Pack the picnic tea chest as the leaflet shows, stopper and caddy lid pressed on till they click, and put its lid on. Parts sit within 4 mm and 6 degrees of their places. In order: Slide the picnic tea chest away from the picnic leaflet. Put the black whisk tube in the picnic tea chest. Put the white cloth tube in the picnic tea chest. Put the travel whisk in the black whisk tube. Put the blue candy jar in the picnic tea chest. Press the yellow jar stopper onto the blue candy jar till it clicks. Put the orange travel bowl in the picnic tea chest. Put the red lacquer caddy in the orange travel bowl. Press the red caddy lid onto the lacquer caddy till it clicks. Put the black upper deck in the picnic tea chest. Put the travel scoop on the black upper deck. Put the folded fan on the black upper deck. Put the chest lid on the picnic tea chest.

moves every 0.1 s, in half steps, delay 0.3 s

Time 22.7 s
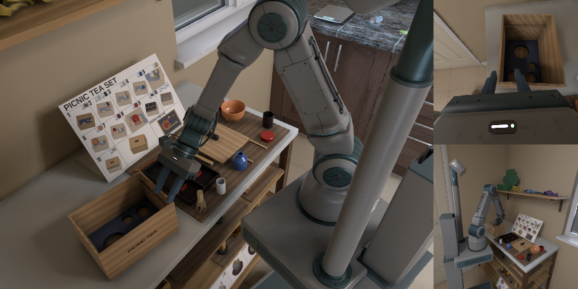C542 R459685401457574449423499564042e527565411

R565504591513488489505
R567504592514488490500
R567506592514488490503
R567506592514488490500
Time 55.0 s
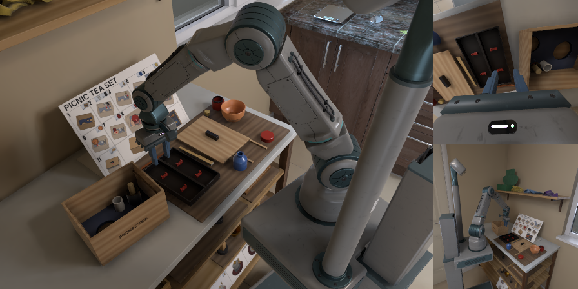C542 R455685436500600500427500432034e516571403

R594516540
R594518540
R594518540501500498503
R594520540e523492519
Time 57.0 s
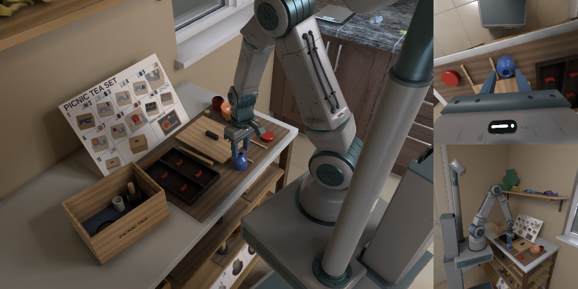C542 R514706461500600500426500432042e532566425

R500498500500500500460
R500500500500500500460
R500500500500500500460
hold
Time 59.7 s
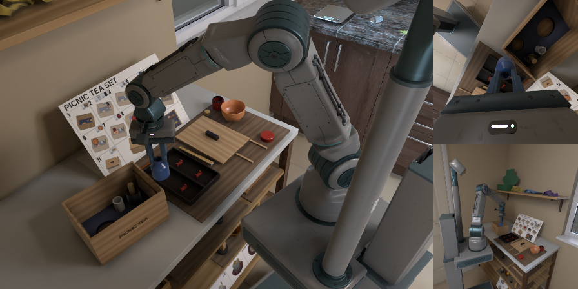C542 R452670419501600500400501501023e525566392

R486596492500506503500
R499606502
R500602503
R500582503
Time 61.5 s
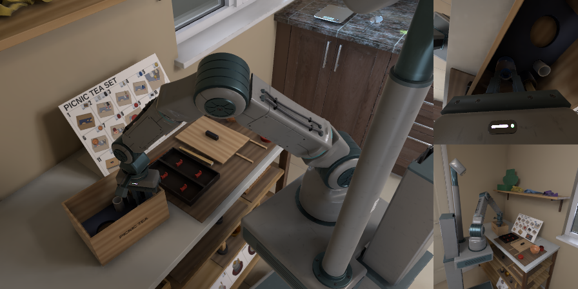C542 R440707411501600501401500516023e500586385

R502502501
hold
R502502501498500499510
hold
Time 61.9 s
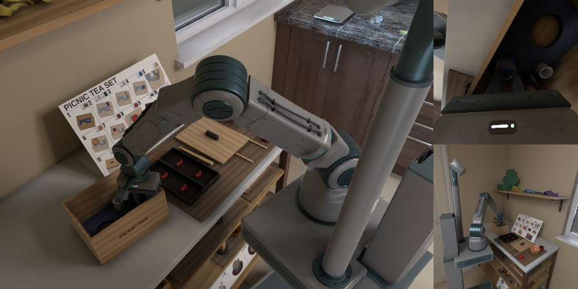C542 R440709411501600501401500516023e499587385

R500502500500500500500
hold
hold
hold
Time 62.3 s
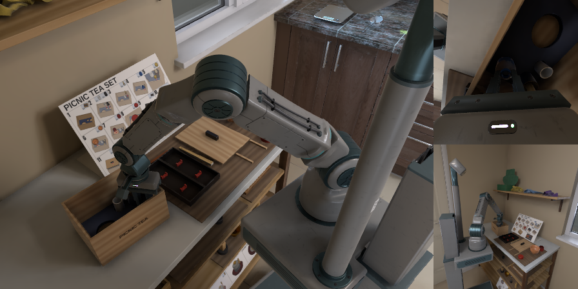C542 R440709411501600500401501516023e499587386

hold
hold
R502470501
R503438500
R504410498
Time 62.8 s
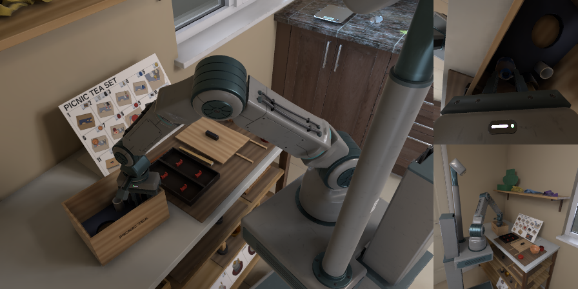C542 R440709411501600500401501516033e499587385

R505400503
R511414530e540464509
R523440561498498499500e528474523
R530470585
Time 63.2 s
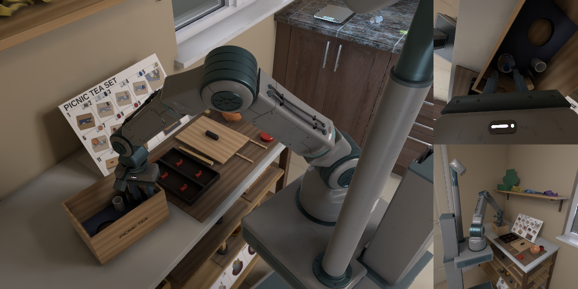C542 R441697411501600501401500516033e505581385

R534494600500496500500
R538508606
R538512606502498501503
R539514604500498500500
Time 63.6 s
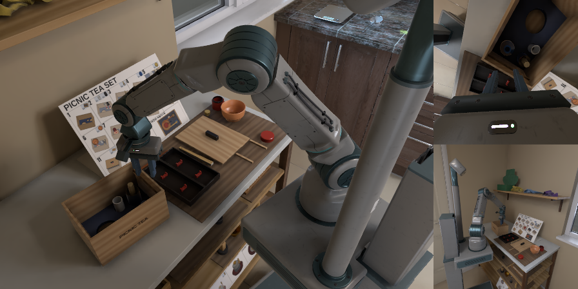C542 R444683422501600500401501515033e511575390

R537516603500496500503
R536518604
R536520604503498500500
R537520603503496500500
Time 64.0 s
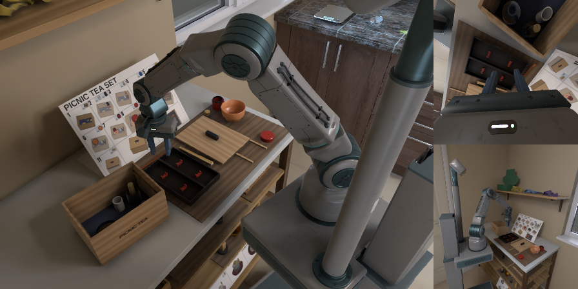C542 R453686445500600500401500513036e511575401

R537520603500496500503
R537522603500498500500
R536524602502498501500
R536524602502496501500
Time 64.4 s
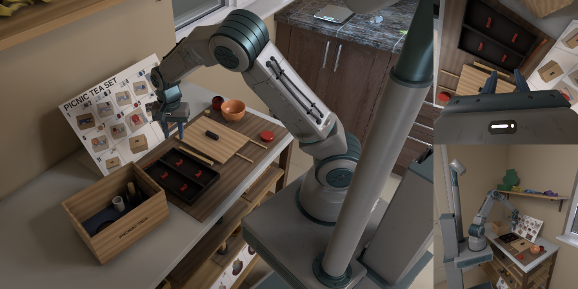C542 R460690468501600500401501510037e509578414

R537522603
R537524603501498498500
R536526602e495546565
R534528600502496501500e500548566
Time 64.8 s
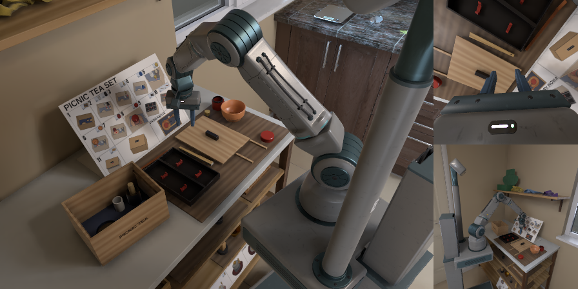C542 R468695490500600500400500508040e507584429

R534528600502496501500
R535528599
R533530595500496500500
R525528575
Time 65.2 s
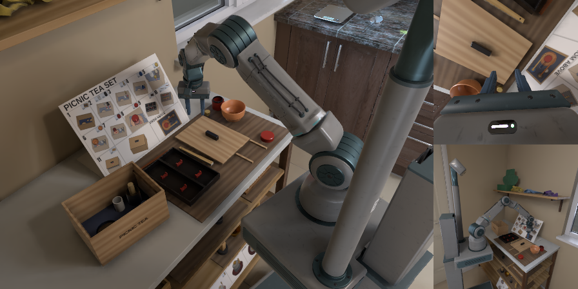C542 R476701513500600500400500506040e507594444

R519522553503498500500
R509512526
hold
hold
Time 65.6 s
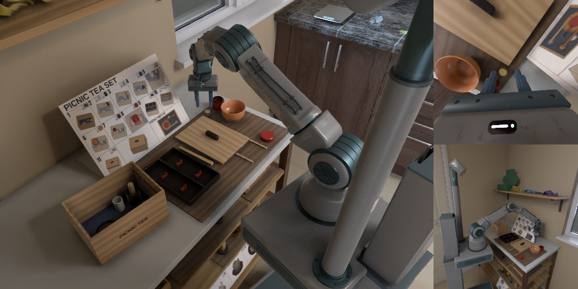C542 R483708533500600499400500504040e510606459

hold
hold
R504522498
R507544497
R506550499
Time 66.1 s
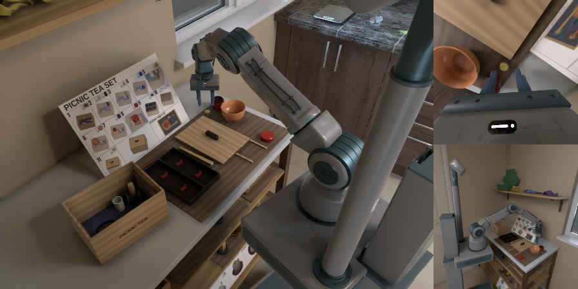C542 R484709536500600501400500504040e510608461

R502538501
R500520500
R500506500
hold
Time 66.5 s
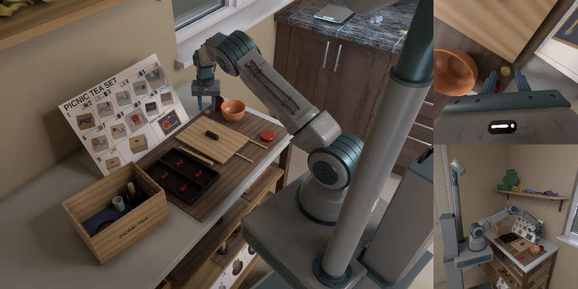C542 R485717535500600500400500504040e510611463

R500500500499500502460
hold
R500500500500500500500
hold
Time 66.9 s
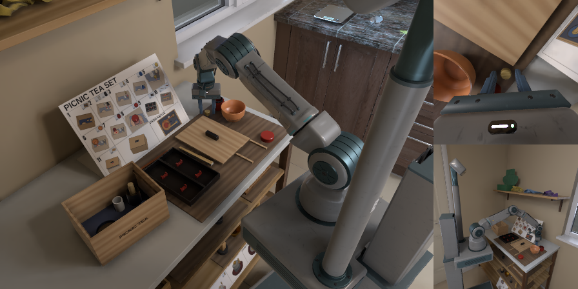C542 R485719535500600500400500504040e509613463

hold
hold
R499474492
R493448478
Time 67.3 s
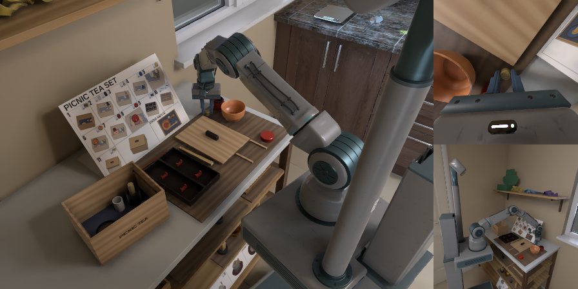C542 R485719535500600500400500504023e510613463

R483440448
R474450420
R465458404
R465464401
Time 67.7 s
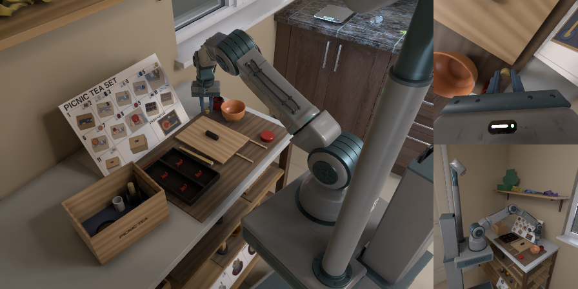C542 R484714533500600500400500504023e510608461

R465466401497500500500
R464468398e491454427
R464470398
R464472398
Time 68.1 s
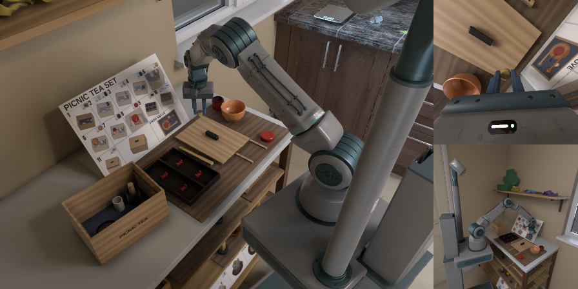C542 R477704514500600501400500503023e508595446

R463472400
R463472400
R463474397
R463474397
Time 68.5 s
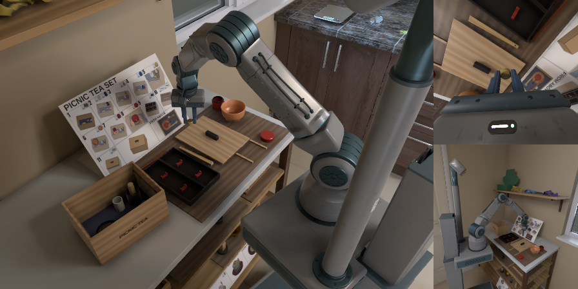C542 R469697492500600500400500503023e507585430

R464474398497500500500
R464476398
R463478397
R461478396
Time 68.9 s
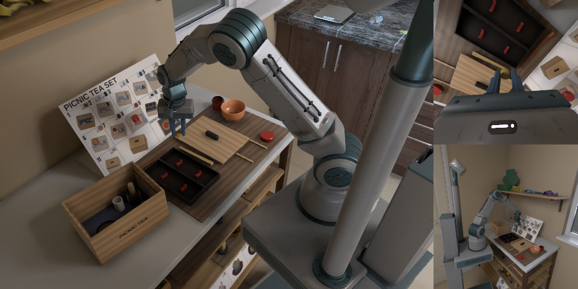C542 R461691470500600501400500503023e509578416

R463480397500498500500
R463482397e505496445
R463484397
R461486396498500499500
